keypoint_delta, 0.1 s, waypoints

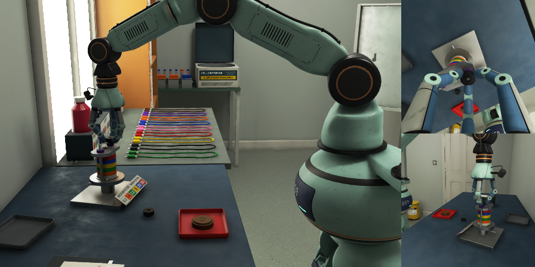R -266 345 1225, 0 100 1, 92 0 39, 23, tips 0 -19 147, 17 10 146, -16 10 146. Base. Camera 516, 0 26 96, 100 0 0

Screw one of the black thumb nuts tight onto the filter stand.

R499500500497499496504499503t500497500i503502500m497502500 B501500500
